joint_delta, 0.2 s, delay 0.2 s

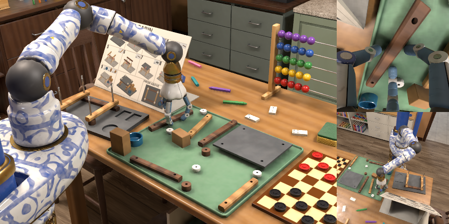R joints -14 74 -61 92 72 62 49, 520 -206 24, -1 0 -100, -47 -88 0, 46, tips 0 -31 146, 27 15 146, -27 15 146. Torso joints 532. Base. Camera -786 -801 840, 79 37 -48, 41 -91 -4

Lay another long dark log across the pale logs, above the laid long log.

R499499501502502498499491t500505500i496498500m504498500 B500500500
